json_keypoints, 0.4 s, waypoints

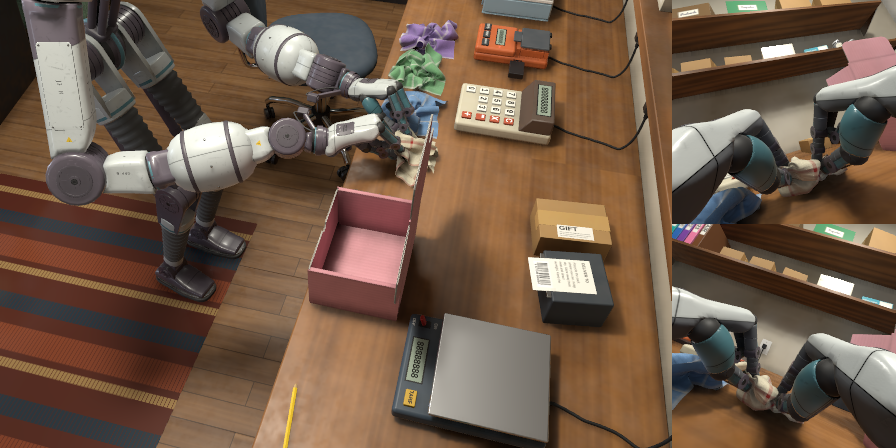R 685 -8 803, 63 41 -66, 66 15 73, 0, tips 19 44 153, 25 63 155, 9 56 79. L 679 63 803, 74 -29 -61, -66 -12 -74, 0, tips 19 -45 154, 25 -64 155, 9 -56 78. Base. Camera 1005 -1024 1743, -28 60 -75, 91 42 0
{"right": {"points": [609.2, -57.4, 882.0, 678.5, -9.6, 795.9, 691.7, -6.5, 810.6], "thumb": [18.9, 44.2, 153.1], "index": [25.2, 63.2, 154.7], "middle": [8.7, 55.7, 78.7]}, "left": {"points": [590.1, 96.9, 876.2, 672.2, 61.5, 795.6, 685.4, 63.9, 810.5], "thumb": [18.6, -45.2, 154.1], "index": [25.3, -64.2, 155.0], "middle": [9.0, -56.1, 78.0]}, "base": [0.0, 0.0, 0.000]}

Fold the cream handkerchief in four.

{"right": {"points": [572.0, -64.1, 866.3, 641.4, -16.4, 780.2, 654.7, -13.3, 795.0], "thumb": [23.4, 63.5, 146.8], "index": [29.3, 41.5, 145.4], "middle": [8.8, 55.4, 79.0]}, "left": {"points": [552.8, 89.3, 860.0, 635.0, 53.9, 779.4, 648.2, 56.4, 794.2], "thumb": [22.3, -58.1, 150.7], "index": [27.1, -52.4, 151.1], "middle": [9.0, -56.1, 77.9]}, "base": [0.0, 0.3, 0.000]}
